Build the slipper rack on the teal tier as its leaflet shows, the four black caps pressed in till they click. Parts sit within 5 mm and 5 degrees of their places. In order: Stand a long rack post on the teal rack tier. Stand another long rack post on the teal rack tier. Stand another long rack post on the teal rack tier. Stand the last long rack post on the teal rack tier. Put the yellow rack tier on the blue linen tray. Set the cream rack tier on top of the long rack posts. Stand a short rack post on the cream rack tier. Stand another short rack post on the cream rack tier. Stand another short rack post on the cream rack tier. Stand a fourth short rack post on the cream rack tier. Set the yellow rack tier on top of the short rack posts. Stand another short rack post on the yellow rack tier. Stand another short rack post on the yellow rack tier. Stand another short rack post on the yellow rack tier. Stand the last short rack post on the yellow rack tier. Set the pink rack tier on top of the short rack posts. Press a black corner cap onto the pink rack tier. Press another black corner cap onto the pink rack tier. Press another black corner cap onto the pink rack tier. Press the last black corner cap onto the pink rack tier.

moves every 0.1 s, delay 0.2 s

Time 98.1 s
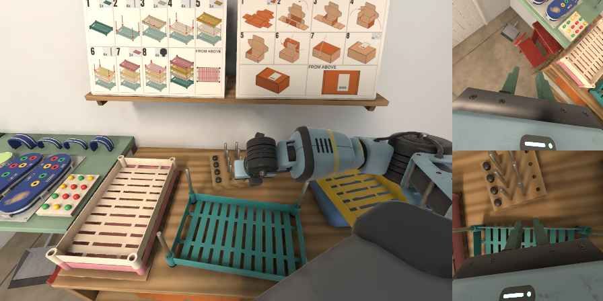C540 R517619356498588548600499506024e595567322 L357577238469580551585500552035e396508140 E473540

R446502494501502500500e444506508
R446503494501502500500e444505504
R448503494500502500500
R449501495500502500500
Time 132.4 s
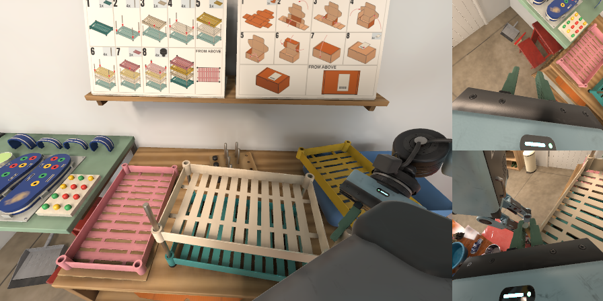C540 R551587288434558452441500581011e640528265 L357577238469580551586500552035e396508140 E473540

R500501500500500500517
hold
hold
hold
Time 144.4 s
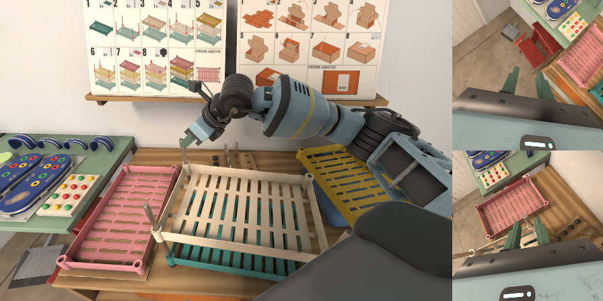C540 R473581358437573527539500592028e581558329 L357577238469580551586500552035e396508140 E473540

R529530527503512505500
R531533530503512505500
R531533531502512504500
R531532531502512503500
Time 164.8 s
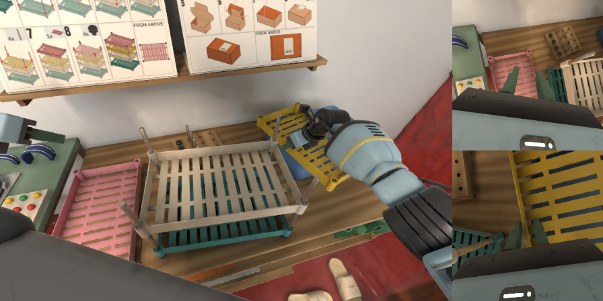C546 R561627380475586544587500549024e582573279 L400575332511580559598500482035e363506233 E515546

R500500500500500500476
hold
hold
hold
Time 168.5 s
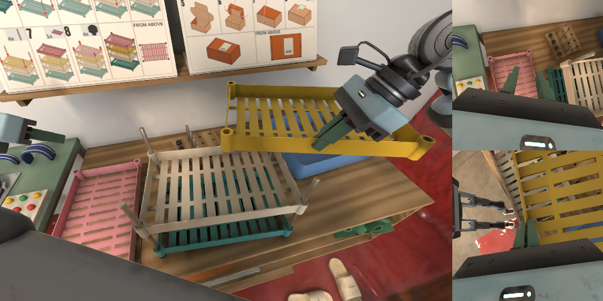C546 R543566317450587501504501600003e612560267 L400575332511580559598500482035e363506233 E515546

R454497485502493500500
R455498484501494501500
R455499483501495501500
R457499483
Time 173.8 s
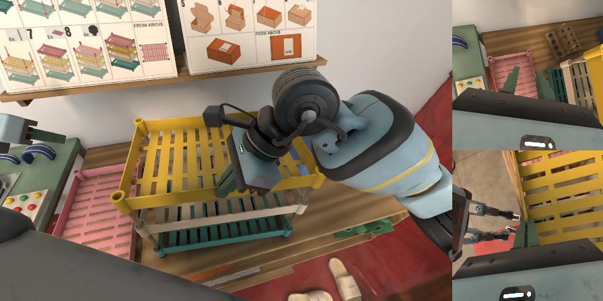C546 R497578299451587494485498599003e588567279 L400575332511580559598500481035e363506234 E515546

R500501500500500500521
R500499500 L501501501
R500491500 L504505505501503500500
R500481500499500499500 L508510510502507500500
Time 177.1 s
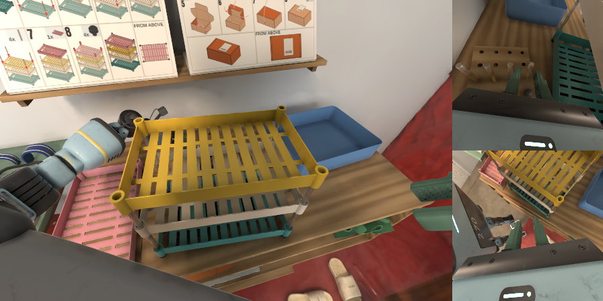C546 R548543273451582530551499586024e631550245 L468626378581558514517500401028e397585299 E515546

L518513503
L517512504
L513510503
L507506501
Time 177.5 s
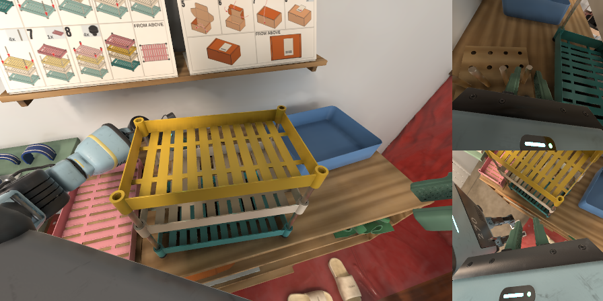C546 R548543273451582530551499586024e631550245 L474631378581558514517501401028e402587300 E515546

hold
hold
L499500500500499500472
hold
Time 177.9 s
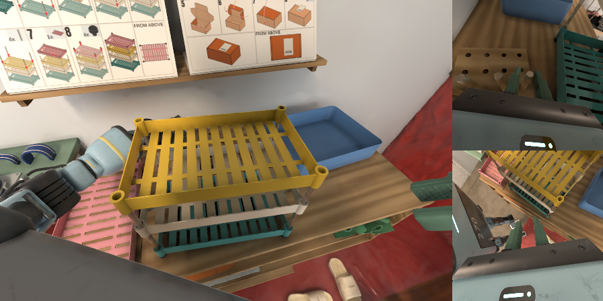C546 R548543273451582530551499586024e631550245 L478634379580558514517501401028e405589301 E515546

hold
hold
hold
hold
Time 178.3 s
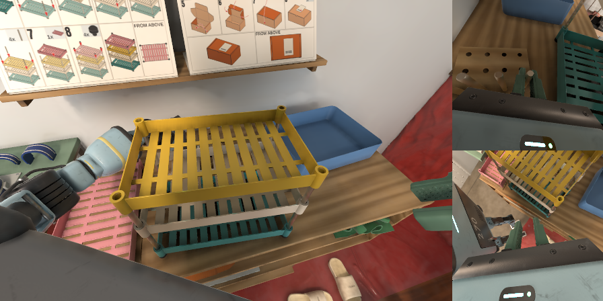C546 R548543273451582530551499586024e631550245 L478634379580558515518501402011e405589301 E515546

L501492500
L501484500499500500500
L500476500
L499472500e490486503
L492475501500501499500e489487502
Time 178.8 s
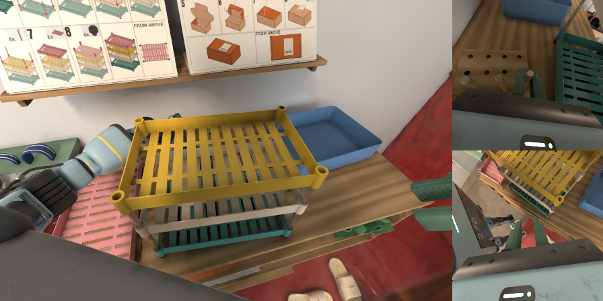C546 R548543273451582530551499586024e631550245 L478632379580558515518500402011e403587301 E515546

L484483501500501498500
L474491500500500498500
L466493499
L463494496500500499500
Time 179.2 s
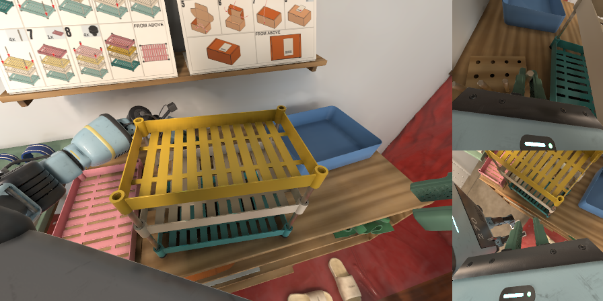C546 R548543273451582530551499586024e631550245 L475621379581557514517500401011e399583302 E515546

L463493492500500499500
L465489488
L468485484500499500500
L472480481500499501500
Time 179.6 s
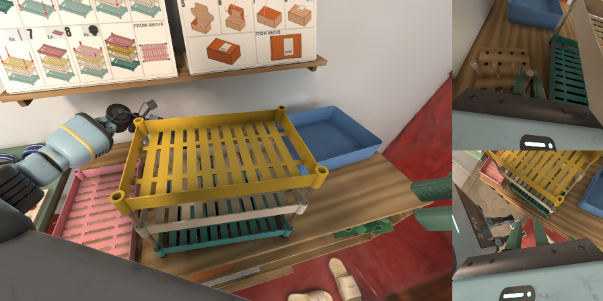C546 R548543273451582530551499586024e631550245 L460618378582556514518500402011e390580297 E515546

L476478478500499502500
L480475477499499502500
L484474476499499502500
L487472475499500503500
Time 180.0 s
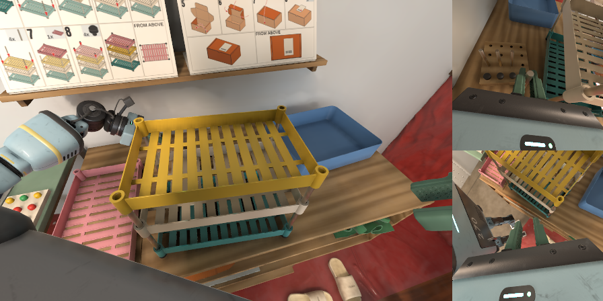C546 R548543273451582530551499586024e631550245 L447610370581557516519500402011e377574288 E515546

L489471474
L490470473500501502500
L492468472500501502500
L494467471499501502500
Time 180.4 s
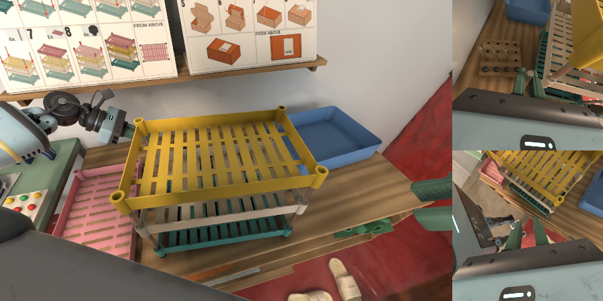C546 R548543273451582530551499586024e631550245 L441598359578560516520500402011e367563279 E515546

L495466470499502501500
L497465470500504500500
L499464469500505499500
L502462467500506498500
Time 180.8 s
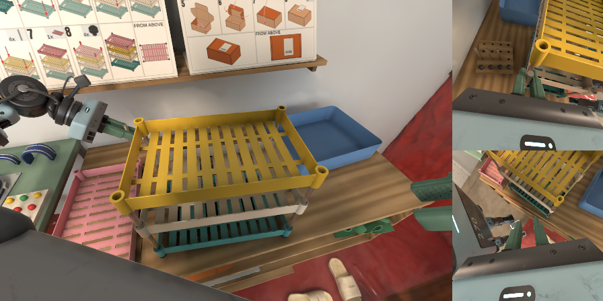C546 R548543273451582530551499586024e631550245 L438584346577562515519500402011e360550270 E515546

L504459465500508497500
L507458465500510495500
L511459466500512494500e498492489
L514463469500513493500
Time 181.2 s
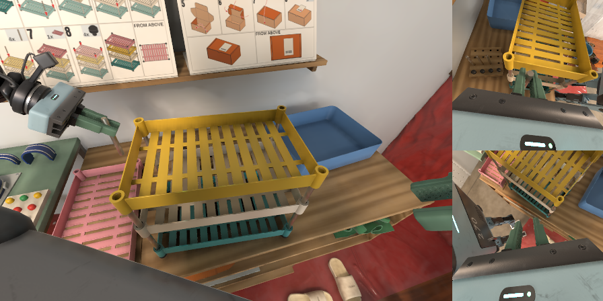C546 R548543273451582530551499586024e631550245 L438568332579561508510500401011e357536260 E515546

L517467472500513493500
L520471476499512493500
L524473478499511493500
L528476480498511493500
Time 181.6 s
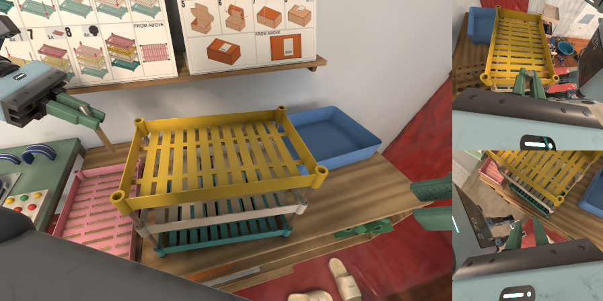C546 R548543273451582530551499586024e631550245 L444552318585553493492500400011e357534258 E515546

L534478481498511493500
L540481484499510494500
L546484487499508495500
L550488490499506497500e532526551
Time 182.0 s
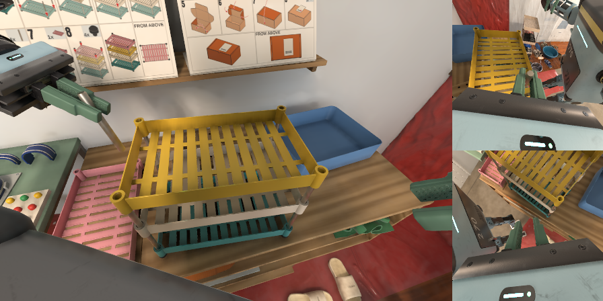C546 R548543273451582530551499586024e632550245 L456541309587544478475499403011e359544269 E515546

L552492492499504499500
L553496495500502500500
L554499497
L555502499501499502500
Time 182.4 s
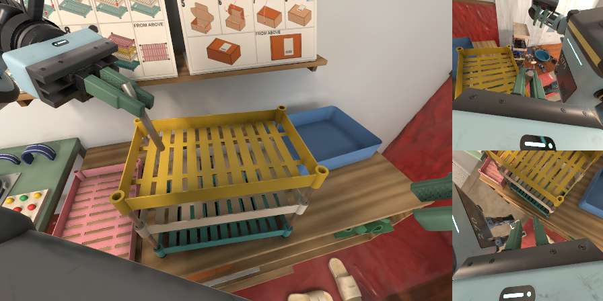C546 R548543273451582530551499586024e631550245 L477535304586540468466499406011e373556290 E515546

L554504501501498503500
L552505503501497503500
L548507504501496503500
L537506503501496502500
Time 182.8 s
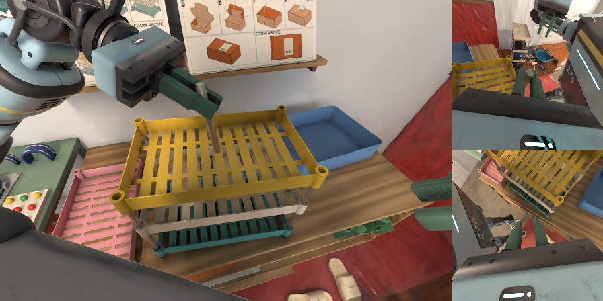C546 R548543273451582530551499586024e631550245 L500536303585543469466499406011e392557307 E515546

L525505503501497501500
L511503503
L503501502
hold
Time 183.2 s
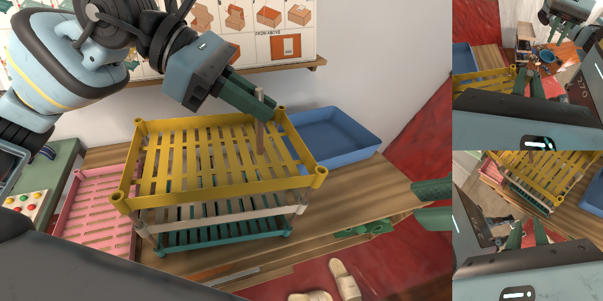C546 R548543273451582530551499586024e631550245 L517538304584547473470500405011e406554314 E515546

hold
hold
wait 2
L509503500501499502500
L519506500501498503500
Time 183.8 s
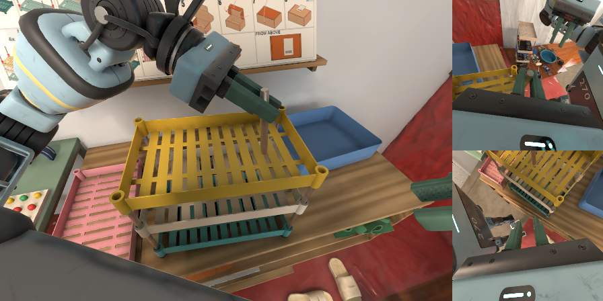C546 R548543273451582530551499586024e631550245 L518538304585546474471500404011e406554315 E515546

L528509500501496504500
L532511500501495505500
L532511500502495506500e527486508
L530511501502495505500e526486507
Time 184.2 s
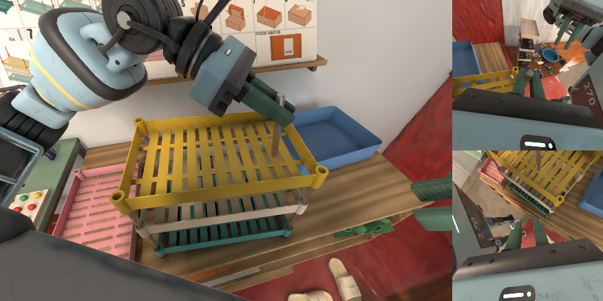C546 R548543273451582530551499586024e631550245 L525541304583550477473500404011e413552317 E515546

L528511501501496504500
L527511501500497503500
L526508501
L524509502
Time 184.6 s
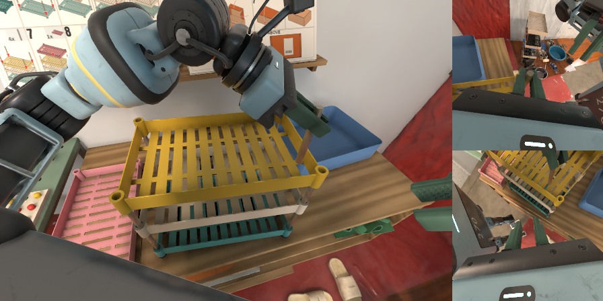C546 R548543272451582530551500586024e631550245 L538546304580557483480500402011e424547320 E515546

L520509502
L515510501
L508508501
L502505500
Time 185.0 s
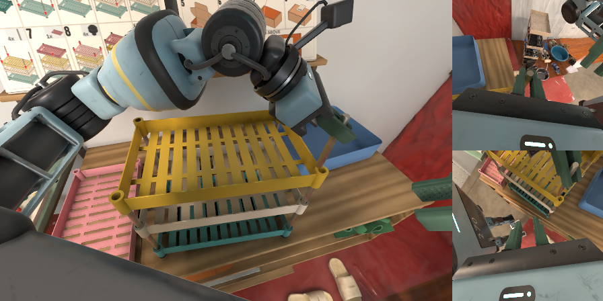C546 R548542272451582530551499586024e631550245 L548549305580558484481500402011e434547321 E515546

L500503500
hold
L500500500
hold
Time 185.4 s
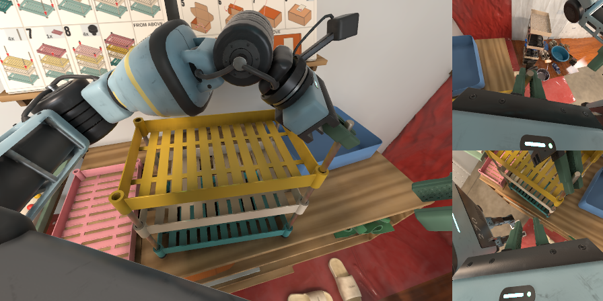C546 R548542272451582530551499586024e631550245 L551552305580558485481500402011e435549321 E515546

hold
L500499501500499500500
L501500502
L501503501
L500506500
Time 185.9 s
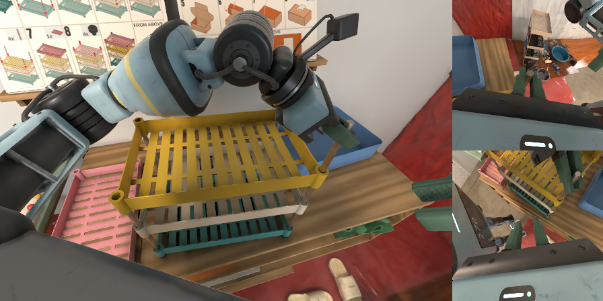C546 R548542272451582530551499586024e631550245 L551552305580558485482500402011e435549321 E515546

L500507500
L500508500
L500509500
L500509500
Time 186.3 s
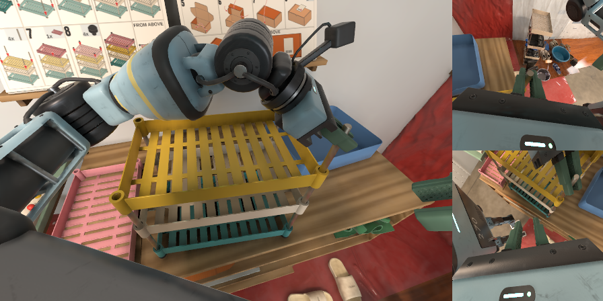C546 R548542272451582530551499586024e631550245 L551554306580558485482500402011e435550321 E515546

L500506500
L500504500
hold
hold
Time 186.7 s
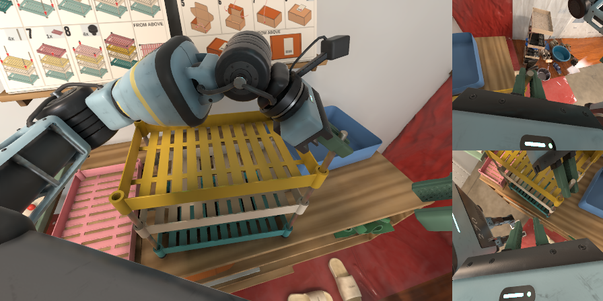C546 R548542272451582530551499586024e631550245 L551558306580558485482500402011e435552321 E515546

hold
L500500500500500500517
hold
hold
hold
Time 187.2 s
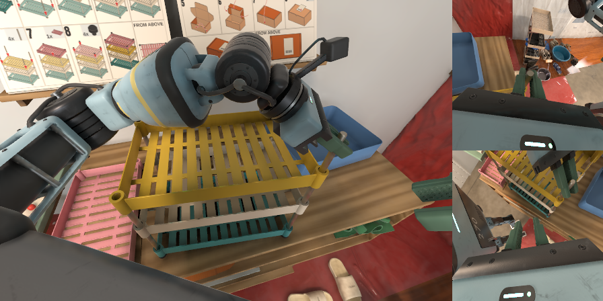C546 R548542272451582530551499586024e631550245 L551558306580558485482500402018e435552321 E515546

L495497501
L487491502
L481486504
L478485504
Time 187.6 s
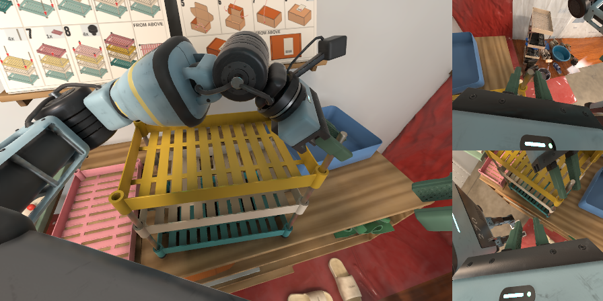C546 R548543272451582530551499586024e631550245 L549557306580558485482500402028e434552321 E515546

L472487506
L464490509500499500500
L456495512500498499500
L450500514500497499500e450505485
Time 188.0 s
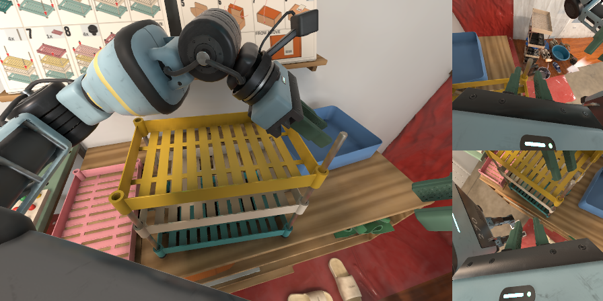C546 R548542272451582530551499586024e631550245 L538551308580558486482500402028e425550320 E515546

L447504515500497499500e447506480
L446506515500497499500e447507476
L446509516500496499500e448508472
L447508516500496500500
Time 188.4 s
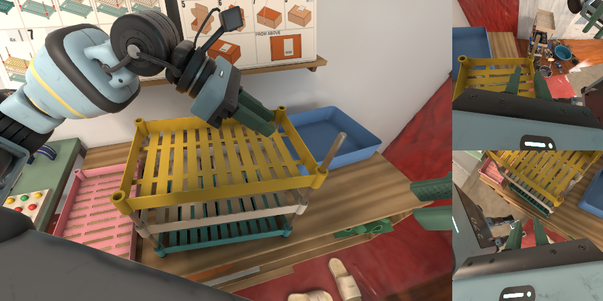C546 R548543273451582530551499586024e632550245 L517552315582556489487501401028e405553314 E515546

L447508516500496500500
L446508516500496500500
L446508516500495501500
L446508516500495502500
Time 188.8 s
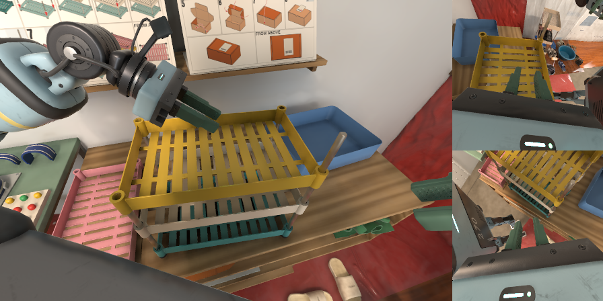C546 R548543273451582530551499586024e631550245 L493555321583555495493501400028e384555301 E515546

L446508517499494502500
L446509518500494502500
L447511518500494502500
L448513518500494502500
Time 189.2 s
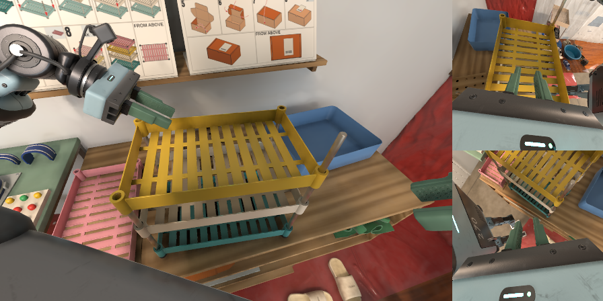C546 R548543273451582530551499586024e631550245 L473558328582557500500500400028e369552285 E515546

L451516519500494501500
L456519520500494501500
L464523520500494501500
L471528520500494500500
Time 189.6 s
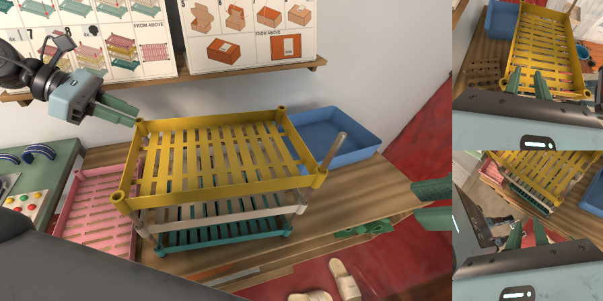C546 R548543273451582530551499586024e631550245 L448564337581558509510501401028e361547271 E515546

L480533521500495499500
L488538522500496499500
L496542523500496498500
L502543524501496498500
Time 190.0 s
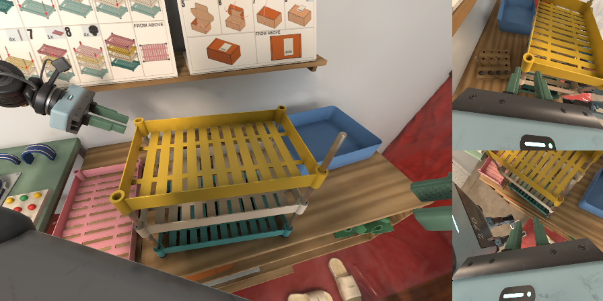C546 R548543273451582530551499586024e631550245 L437577346581557515518500402028e359545268 E515546

L507541524501497498500e510519519
L510537524500497498500
L513533525500497499500
L515532525500498500500
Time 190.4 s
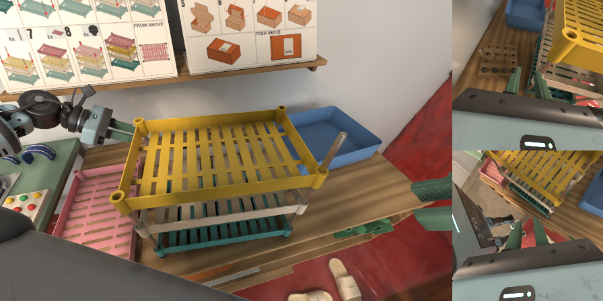C546 R548543273451582530551499586024e631550245 L438594356582554519523500403028e362553274 E515546

L516530527500498501500
L517528529500497501500
L518526530500497501500
L520525530500497502500
